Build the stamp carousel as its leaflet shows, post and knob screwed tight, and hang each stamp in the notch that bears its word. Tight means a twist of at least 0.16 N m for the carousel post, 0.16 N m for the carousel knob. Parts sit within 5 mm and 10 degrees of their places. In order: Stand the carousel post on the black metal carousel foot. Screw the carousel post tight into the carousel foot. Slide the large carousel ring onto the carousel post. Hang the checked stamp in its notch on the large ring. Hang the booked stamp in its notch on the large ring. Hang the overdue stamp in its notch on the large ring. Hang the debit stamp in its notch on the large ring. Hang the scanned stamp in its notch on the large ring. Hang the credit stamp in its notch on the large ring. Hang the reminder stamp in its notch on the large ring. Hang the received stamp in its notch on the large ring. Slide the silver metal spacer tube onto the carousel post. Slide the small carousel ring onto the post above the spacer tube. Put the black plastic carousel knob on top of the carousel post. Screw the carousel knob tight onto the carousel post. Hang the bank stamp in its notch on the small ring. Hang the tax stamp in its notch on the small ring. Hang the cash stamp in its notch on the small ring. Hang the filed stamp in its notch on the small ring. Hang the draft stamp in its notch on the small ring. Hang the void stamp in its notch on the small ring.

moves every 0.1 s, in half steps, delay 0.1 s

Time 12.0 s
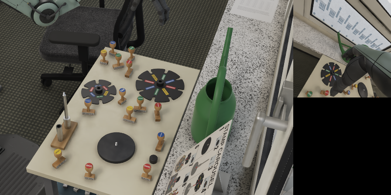C545 R516756621500600500588500453115t519487648i527625649m505626650r484626645e421737592

hold
Rm500498500
Ri497500500m500477498r500488501
Ri495500500m501448482r500451492
Ri493500499m502436455r502430465
Rm502455450r503442438
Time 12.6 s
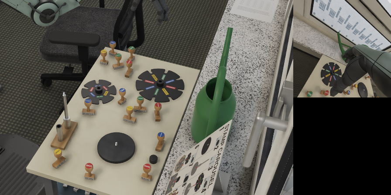C545 R516756621500600500588500452098t519487648i523624649m506584639r483590642e421737592

Rm502481466r503474446
Rm501496487
Rm500499493r500500492
Rm500500494
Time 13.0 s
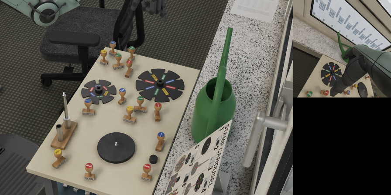C545 R516756621500600500588500452080t520487647i520621650m508553595r486548581e421737592

R500494500
R500480500e500482500
R500468500e498466499
R498466499e498462499
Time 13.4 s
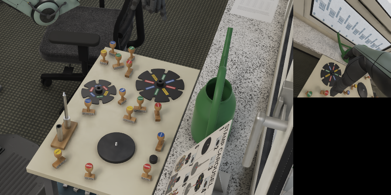C545 R516753621500600500588500453080t520487647i520621650m508553590r486548580e421733592

R498476499e498474499
R500488500
hold
hold
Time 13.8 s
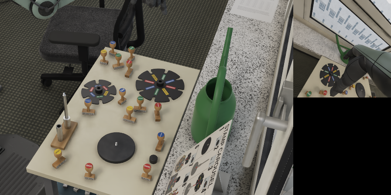C545 R516749621500600500588500453080t520487647i520621650m508552590r486548580e421729592

hold
hold
R490508490t500502500i500499500
R480518477500502500500t500505501i500495500
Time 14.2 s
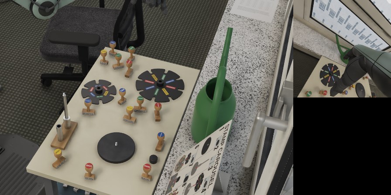C545 R515750620500600500588500453079t520488648i520619650m508552590r486548580e420730591

R464532459501510498500t500508501i500493500
R448544444504518498500t500510501i500494499
R437552438507528495500t500510500
R435552437508538493500t500510500i500495499
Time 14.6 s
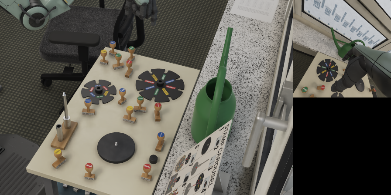C545 R505759609503600503581500441062t520499649i520609650m508552590r486548580e409740583

R434552435507542495500t500510500i500493500
R433552437507544495500t500511500i500491500
R431552439506546492500t500511500i500490500
R430552440505546491500t500510500i500490500
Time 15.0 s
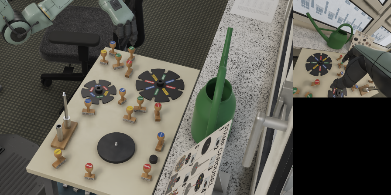C545 R490770595510599507557500418044t520512649i520599650m508552590r486548580e394748575

R429552442505546491500t500510500i500490500
R428550443505546491500t500508500i500495500
R426552445502546491500t500502500i500496500
R426550445502546491500t500502500
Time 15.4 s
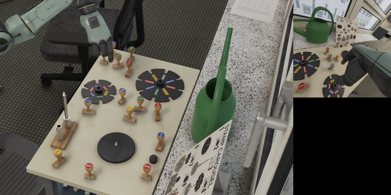C545 R474781582521598505525500403030t520522649i520590650m508552590r486548580e380753567

R428550443502544491500i500495499m500500499r500500499
R429550442500544490500t500501500i500499500m500500501
R432550441499546489500t500501500i499500500m500500501
R433550440497546490500
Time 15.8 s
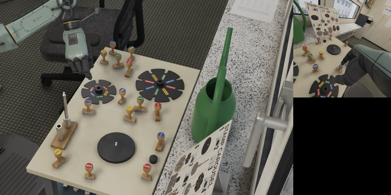C545 R458792569530595497490500400028t520523649i520588650m508552590r486548579e367755559

R437550438497544490500
R442550434496544492500
R446550430496542492500
R452550429496538492500
